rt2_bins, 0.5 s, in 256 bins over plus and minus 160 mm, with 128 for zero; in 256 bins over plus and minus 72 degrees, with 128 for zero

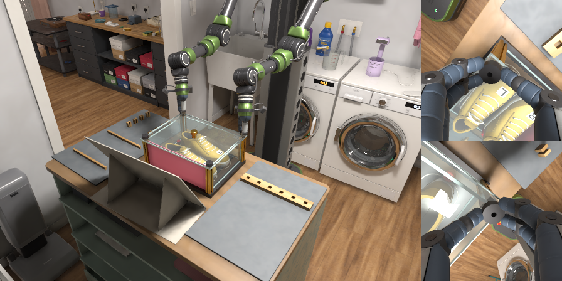R 690 -163 1031, -13 -13 -98, -69 -70 18, 18, tips 0 -18 145, 12 17 147, -12 18 146. L 692 163 1030, -15 -9 -98, 82 55 -18, 18, tips 0 18 144, 12 -17 146, -12 -17 146. Base. Camera 1721 696 1748, -69 -47 -55, -56 83 0

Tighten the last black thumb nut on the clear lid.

0 129 127 128 128 128 92 249 128 128 128 128 128 128 128 128 128 129 127 128 128 128 92 248 128 128 128 128 128 128 128 128 128 128 128 128
